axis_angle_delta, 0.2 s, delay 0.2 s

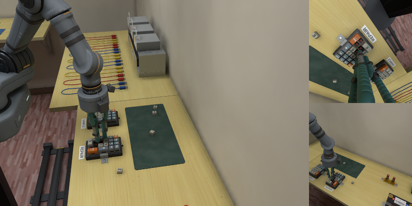R 415 -31 44, 0 1 -100, -100 0 0, 20. Base. Camera 486 -831 687, 14 83 -54, 98 -17 -1

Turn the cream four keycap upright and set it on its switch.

position: -0.1 0.0 0.1; rotation: -0.75 0.66 0.02 0.3; gripper: 3.5
base: 0.0 0.0 0.0
